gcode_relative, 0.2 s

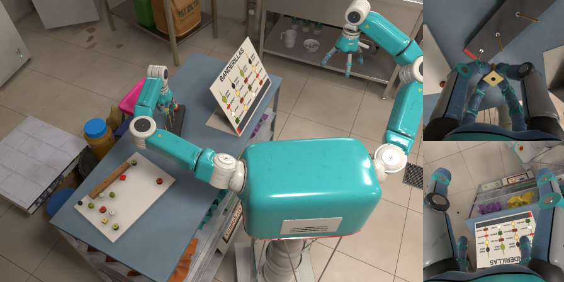R 440 -204 435, 0 0 -100, 0 100 0, 126, tips 0 -73 123, 72 0 123, 0 72 123, -72 0 123. L 481 511 191, 1 -2 -100, 99 -12 1, 15, tips 0 13 122, 14 0 123, 0 -15 123, -14 0 123. Base. Camera -608 288 1313, 62 2 -78, -3 -100 -5

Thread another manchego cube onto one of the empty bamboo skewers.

T2 G91 G1 X12.8 Y-3.5 Z4.3 A0.3 B0.4 C-0.7 S0.0
